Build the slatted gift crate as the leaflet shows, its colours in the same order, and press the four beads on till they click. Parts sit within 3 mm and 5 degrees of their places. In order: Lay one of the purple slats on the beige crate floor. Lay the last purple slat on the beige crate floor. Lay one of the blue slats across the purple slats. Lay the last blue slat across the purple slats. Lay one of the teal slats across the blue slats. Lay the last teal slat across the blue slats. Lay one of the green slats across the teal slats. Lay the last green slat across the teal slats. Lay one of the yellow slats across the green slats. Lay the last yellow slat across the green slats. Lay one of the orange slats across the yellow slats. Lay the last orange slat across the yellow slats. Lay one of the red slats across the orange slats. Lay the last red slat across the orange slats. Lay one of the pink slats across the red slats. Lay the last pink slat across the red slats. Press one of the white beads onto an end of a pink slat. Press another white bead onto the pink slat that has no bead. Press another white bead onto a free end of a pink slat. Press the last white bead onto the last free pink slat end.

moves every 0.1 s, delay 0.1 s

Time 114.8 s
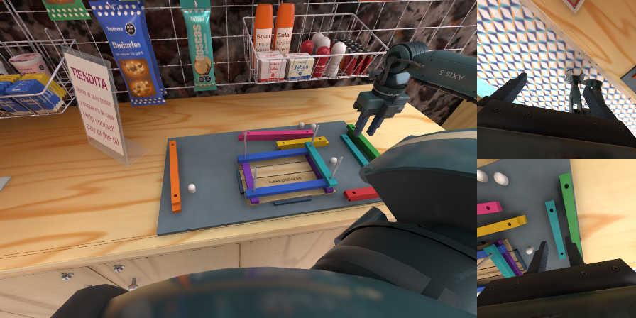C546 R590598372500600500599500514034e613535301 L355536255500600499583501555110e386492188 E466546

R500534498
R500517500500501500466
R500506500
hold
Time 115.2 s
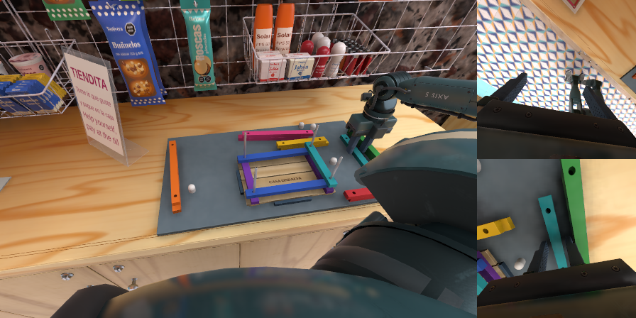C546 R590613371500600500599500513030e612535302 L355536255500600499583501555110e386492187 E466546

R500500500
hold
hold
R499498499
R490488496
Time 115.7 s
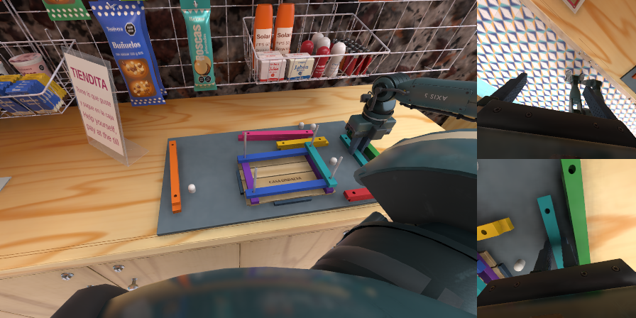C546 R590613371500600500599500513019e612535303 L355536255500600499583501555110e386492188 E466546

R480476493
R469462489500499500500
R461452487
R456447485
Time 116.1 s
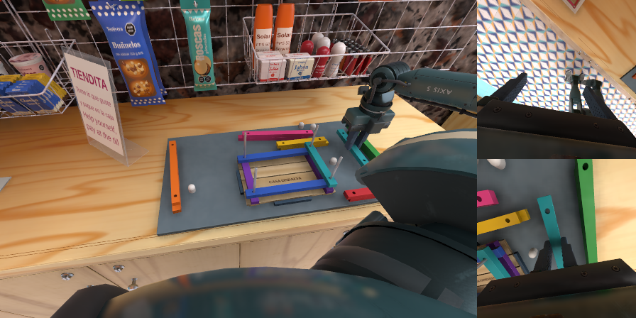C546 R582604368500600500599500514019e613534300 L355536255500600499583501555110e386492187 E466546

R455447484
R453452484
R450461483
R443477481499499501500
